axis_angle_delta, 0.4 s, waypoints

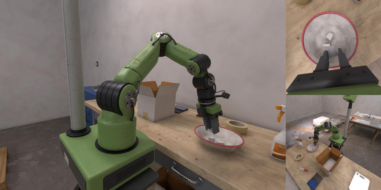R 404 -173 92, 26 -18 -95, -40 -92 6, 31. Camera -222 -387 361, 66 72 -21, 74 -67 4

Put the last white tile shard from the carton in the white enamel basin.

position: -0.1 -0.1 -0.5; rotation: -0.91 -0.01 0.40 0.1; gripper: 2.8
